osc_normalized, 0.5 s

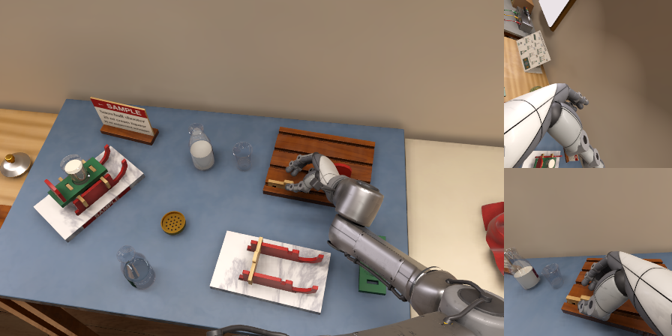R 601 -395 65, 24 66 -71, 94 -34 1, 28, tips 15 29 134, 26 73 136, 7 73 135, -11 44 71. L 551 348 654, 58 -80 -17, -72 -60 35, 104, tips 9 10 133, 25 -112 135, 6 -113 135, -11 -113 131. Camera 28 -282 996, 55 -2 -83, -11 -99 -5

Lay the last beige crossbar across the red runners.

[0.002, 0.005, -0.099, 0.000, 0.001, -0.007, 0.66, 0.004, 0.029, 0.000, 0.000, -0.035, 0.000, 0.000, -0.033, 0.000, 0.000, 0.000, 0.000, 0.000, 0.000, 0.000, 0.000, 0.000, 0.000, -1.00, 0.000, 0.000, 0.000, 0.000, 0.000, 0.000, 0.000, 0.000, 0.000, 0.000, 0.000, 0.000]
